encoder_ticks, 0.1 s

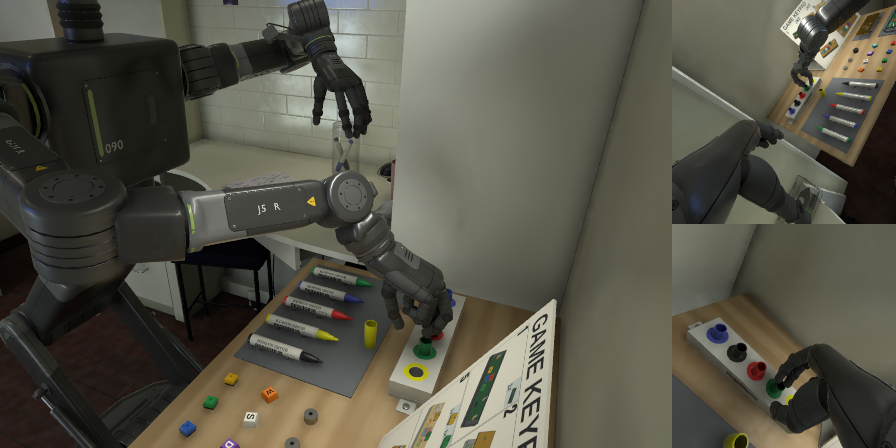R joints 81 15 -88 73 49 -59 54, 622 -4 71, 4 0 -100, 97 24 4, 25, tips 14 26 124, 25 65 125, 6 67 125, -10 42 58, -22 41 52. L joints 110 86 -81 136 93 -74 28, 337 274 265, 0 -1 -100, -91 42 0, 96, tips 15 12 123, 21 -106 124, 4 -106 125, -13 -107 122, -28 -104 102. Torso joints 294. Base. Camera 778 -550 513, -42 79 -45, 88 47 1
2974,2221,1043,2874,2611,1372,2658,25,14,26,124,25,65,125,6,67,125,-10,42,58,-22,41,52,3300,3032,1124,3599,3110,1207,2367,96,15,12,123,21,-106,124,4,-106,125,-13,-107,122,-28,-104,102,294,0,0,2048

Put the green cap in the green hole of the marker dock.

2975,2263,1035,3007,2583,1312,2737,47,15,16,124,24,78,125,6,79,125,-10,41,64,-21,40,57,3300,3031,1124,3598,3110,1207,2367,96,15,12,123,21,-106,124,4,-106,125,-13,-107,122,-28,-104,102,293,0,0,2048
